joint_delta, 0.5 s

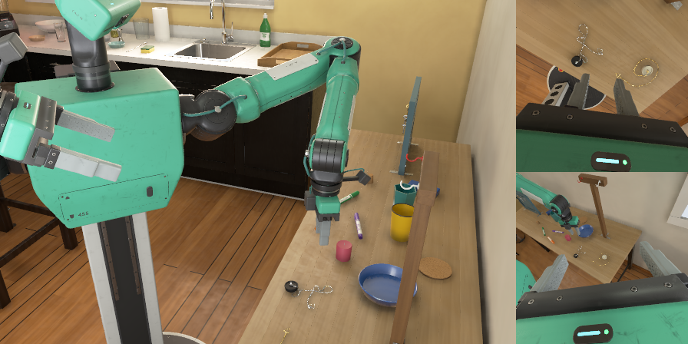R joints 76 23 -26 111 -80 87 1, 488 -29 622, 7 87 -49, 100 -9 -2, 110. L joints 32 106 -47 139 -92 71 109, 317 435 236, 0 0 -100, 94 -35 0, 38. Torso joints 701. Camera 1079 -72 884, -81 36 -47, 41 91 0

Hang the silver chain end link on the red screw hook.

R505499500496502501500500 L510502500502507507498500 T481
